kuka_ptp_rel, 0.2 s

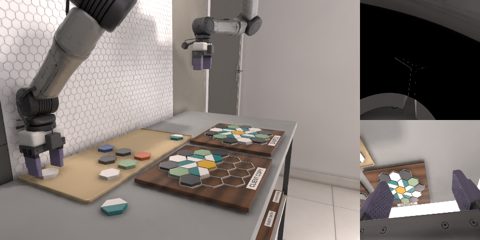R joints 14 57 -64 137 35 -88 71, 230 -230 266, 0 0 -100, 0 -100 0, 94. L joints 12 43 -43 60 53 -52 12, 368 472 31, 0 0 -100, 9 -100 0, 57. Torso joints 678. Base. Camera -243 872 309, 46 -86 -23, -88 -47 0

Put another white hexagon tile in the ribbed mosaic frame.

L: PTP_REL {A1 0.23, A2 -0.59, A3 -0.03, A4 -1.40, A5 0.18, A6 0.56, A7 -0.84}
